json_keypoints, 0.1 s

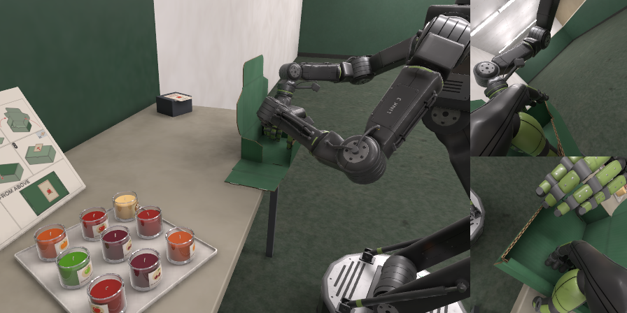R 501 31 807, 16 -22 -96, -17 95 -25, 56, tips 15 11 125, 21 81 126, 4 82 125, -12 83 121, -27 85 109. L 394 127 858, 4 -48 -87, 4 87 -48, 96, tips 13 12 123, 21 -104 125, 4 -107 125, -13 -107 121, -28 -105 102. Base. Camera 2 1137 1257, 48 -77 -42, -84 -54 2
{"right": {"points": [482.4, 58.2, 922.3, 507.5, -4.8, 816.3, 494.8, 67.5, 797.4], "thumb": [15.3, 10.7, 124.5], "index": [21.1, 80.6, 125.6], "middle": [3.7, 82.4, 125.0], "ring": [-12.4, 83.3, 121.5], "little": [-27.2, 85.4, 109.0]}, "left": {"points": [389.1, 185.6, 963.0, 395.7, 178.2, 830.1, 391.6, 76.7, 886.2], "thumb": [13.0, 11.8, 123.0], "index": [20.8, -103.5, 124.9], "middle": [4.2, -106.5, 125.0], "ring": [-12.6, -106.9, 121.5], "little": [-27.9, -104.6, 102.0]}, "base": [0.0, 0.0, 0.000]}

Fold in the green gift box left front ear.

{"right": {"points": [480.9, 59.4, 907.0, 506.2, -6.7, 802.9, 493.7, 65.1, 781.9], "thumb": [15.6, 15.2, 124.6], "index": [21.1, 90.7, 125.5], "middle": [3.8, 82.1, 125.0], "ring": [-12.4, 83.6, 121.5], "little": [-27.6, 85.0, 108.9]}, "left": {"points": [395.4, 196.2, 962.5, 403.2, 190.1, 829.6, 404.0, 88.1, 885.0], "thumb": [14.3, 10.2, 123.7], "index": [21.1, -106.1, 123.9], "middle": [4.3, -107.4, 125.3], "ring": [-12.3, -106.5, 121.2], "little": [-27.9, -104.7, 102.5]}, "base": [0.1, 0.1, 0.001]}
